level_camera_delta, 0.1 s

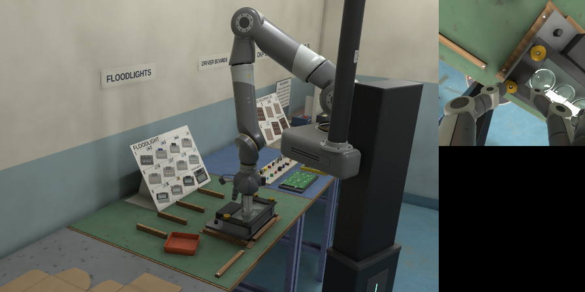R 123 717 1421, 0 100 0, -5 0 100, 16, tips 0 -21 176, 30 125 156, 0 19 178, -30 125 157. Base. Camera 830, 1 31 95, 100 -4 0

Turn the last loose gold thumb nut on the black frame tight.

R499500499500442500500t500500500i500500500m500500500r500500500 B500500500
